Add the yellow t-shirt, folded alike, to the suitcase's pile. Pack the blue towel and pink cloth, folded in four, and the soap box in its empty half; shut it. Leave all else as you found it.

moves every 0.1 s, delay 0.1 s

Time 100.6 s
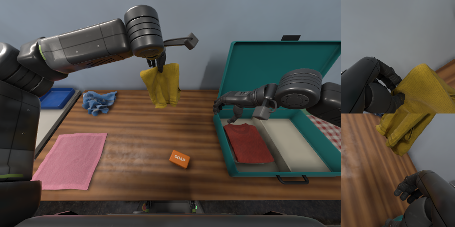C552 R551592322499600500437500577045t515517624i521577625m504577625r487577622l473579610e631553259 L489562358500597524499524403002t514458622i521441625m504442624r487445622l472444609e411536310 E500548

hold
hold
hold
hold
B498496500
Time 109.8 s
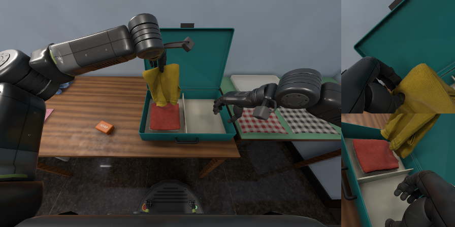C552 R551592322500600500437500577045t515517624i521577625m504577625r487577622l473579610e631553259 L490568368501597524495524403002t514458622i521441625m504442624r487445622l472444609e412540311 E500548

L501512516500502500500
L500512517500502500500
L500513517500502500500
L499514517501503499500
L500514517e501508501
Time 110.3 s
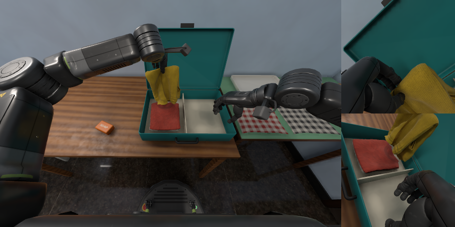C552 R551592322500600500437500577045t515517624i521577625m504577625r487577622l473579610e631553259 L491574376502597524492524403002t514458622i521441625m504442624r487445622l472444609e414545312 E500548

L499514518501502500500e502506501
L500514517500502500500
L500514516500502500500
L500514515500502500500
L499514514501502500500
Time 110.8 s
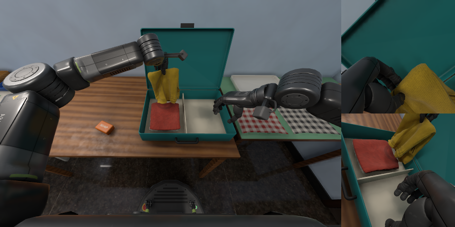C552 R551592322500600500437500577045t515517624i521577625m504577625r487577622l473579610e631553259 L491582384503597524488524404002t514458622i521441625m504442624r487445622l472444609e416549313 E500548

L499514513
L499513512500502499500
L500512511
L499511510500501500500
L499509508501501500500
